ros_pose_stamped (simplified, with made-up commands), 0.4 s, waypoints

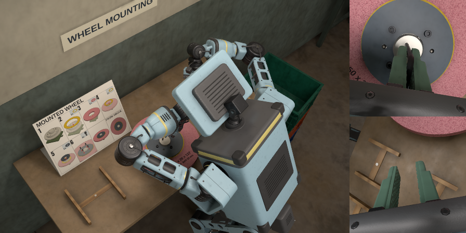R 423 -183 203, -36 41 -84, 88 46 -16, 24. L 395 84 170, 28 14 -95, 45 -89 0, 6. Base. Camera -183 931 1733, 31 -49 -81, -79 -61 6
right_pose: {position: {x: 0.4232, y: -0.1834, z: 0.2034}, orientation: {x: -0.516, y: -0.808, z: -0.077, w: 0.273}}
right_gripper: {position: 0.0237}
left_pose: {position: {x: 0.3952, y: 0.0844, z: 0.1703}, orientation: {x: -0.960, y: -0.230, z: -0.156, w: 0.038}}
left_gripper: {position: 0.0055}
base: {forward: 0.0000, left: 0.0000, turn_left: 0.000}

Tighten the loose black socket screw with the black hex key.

right_pose: {position: {x: 0.4231, y: -0.1833, z: 0.2034}, orientation: {x: -0.516, y: -0.808, z: -0.077, w: 0.273}}
left_pose: {position: {x: 0.3845, y: 0.0837, z: 0.1693}, orientation: {x: -0.913, y: -0.372, z: -0.155, w: 0.064}}
left_gripper: {position: 0.0000}
base: {forward: -0.0001, left: 0.0001, turn_left: 0.000}
